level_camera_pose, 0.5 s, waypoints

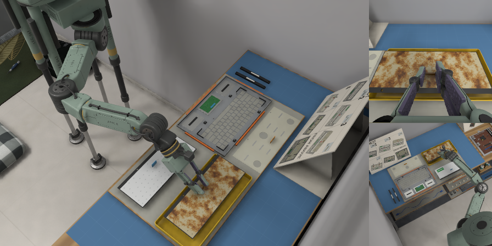R 17 1079 546, 56 69 -45, -63 0 -78, 23. Camera 1165, -3 80 59, 100 3 0
R504770387556569455437500422023

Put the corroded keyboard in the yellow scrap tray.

R503773384556569454437500422000
